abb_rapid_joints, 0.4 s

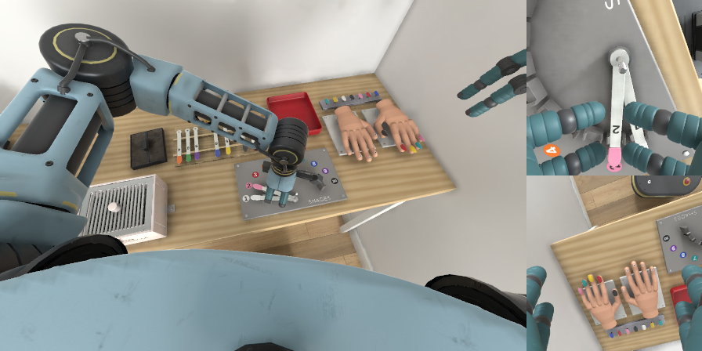R joints 3 132 11 107 -46 89 110, 385 -352 1163, 0 0 -100, 0 100 0, 112, tips 19 -66 131, 19 66 131, -19 66 131, -19 -66 131. L joints 94 12 -111 110 -94 69 -93, 336 -17 862, 0 0 -100, -98 19 0, 12, tips 19 14 109, 19 -14 109, -19 -14 109, -19 14 109. Torso joints 695. Base. Head 6 63. Camera 116 5 1375, 45 5 -89, 11 -99 0
T_ROB_R: MoveAbsJ [2.7,132.1,10.8,107.4,-45.9,88.6,110.0], vmax, fine, tool0;
T_ROB_R: g_MoveTo 111.7;
T_ROB_R: Set_thumb [18.6,-65.8,131.2];
T_ROB_R: Set_index [18.6,65.7,131.2];
T_ROB_R: Set_middle [-18.6,65.7,131.2];
T_ROB_R: Set_ring [-18.6,-65.7,131.2];
T_ROB_L: MoveAbsJ [94.0,12.3,-111.4,110.0,-93.6,69.4,-93.5], vmax, fine, tool0;
T_ROB_L: g_MoveTo 12.3;
T_ROB_L: Set_thumb [18.5,14.2,108.8];
T_ROB_L: Set_index [18.6,-14.3,108.9];
T_ROB_L: Set_middle [-18.6,-14.2,109.1];
T_ROB_L: Set_ring [-18.6,14.2,109.1];
Set_torso [695.2];
Set_base [0.0,0.0,0.0];
Set_head [6.1,62.9];

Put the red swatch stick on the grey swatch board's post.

T_ROB_R: MoveAbsJ [2.6,132.2,10.9,107.3,-45.9,88.7,109.9], vmax, fine, tool0;
T_ROB_L: MoveAbsJ [96.4,19.9,-108.7,102.4,-87.4,72.6,-71.4], vmax, fine, tool0;
T_ROB_L: g_MoveTo 12.4;
T_ROB_L: Set_index [18.6,-14.4,108.8];
T_ROB_L: Set_middle [-18.6,-14.3,109.0];
T_ROB_L: Set_ring [-18.6,14.3,109.0];
